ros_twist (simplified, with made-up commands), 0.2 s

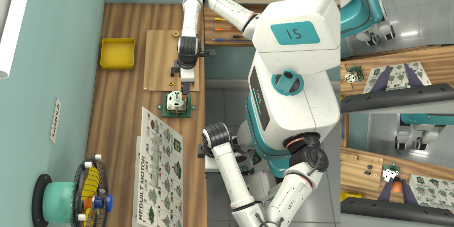R 355 -178 223, -1 0 -100, 12 99 0, 31. L 339 177 283, 0 0 -100, 16 99 0, 51. Base. Camera 526 628 1578, -6 -46 -89, -99 14 -1

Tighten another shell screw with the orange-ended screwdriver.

right_twist: {linear: {x: 0.006, y: 0.009, z: 0.000}, angular: {x: 0.02, y: 0.02, z: -2.14}}
right_gripper: {position: 0.022}
left_twist: {linear: {x: 0.000, y: 0.000, z: 0.000}, angular: {x: 0.00, y: 0.00, z: 0.00}}
left_gripper: {position: 0.051}
cmd_vel: {linear: {x: 0.000, y: 0.000}, angular: {z: 0.00}}
